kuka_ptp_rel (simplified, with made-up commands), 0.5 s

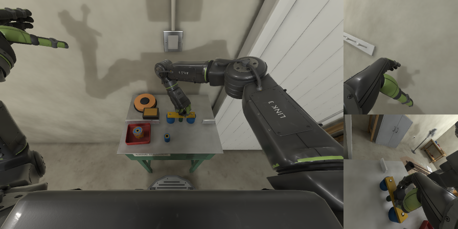R joints 92 -1 -111 59 -67 110 16, 457 -51 89, -1 -1 -100, -74 -67 1, 31, tips 14 24 124, 25 69 126, 6 71 126, -11 43 56, -22 42 50. L joints 29 47 18 140 30 -81 85, 461 346 443, 88 -38 -30, -48 -77 -43, 96, tips 15 12 123, 21 -106 124, 4 -106 125, -13 -107 122, -28 -104 102. Torso joints 463. Base. Head 0 54. Camera 95 2 562, 58 0 -81, 0 -100 0

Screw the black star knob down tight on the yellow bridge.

R: PTP_REL {A1 -2.88, A2 14.22, A3 6.55, A4 4.67, A5 15.83, A6 -17.81, A7 47.82}
R: GRIP(16.3)
R: SET_thumb({thumb_x -0.7, thumb_y 3.1, thumb_z -2.0})
R: SET_index({index_x -0.5, index_y -2.0, index_z -1.4})
R: SET_middle({middle_x -0.9, middle_y -1.5, middle_z -0.4})
L: PTP_REL {A1 0.03, A2 0.01, A3 -0.01, A4 0.05, A5 0.00, A6 -0.05, A7 0.03}
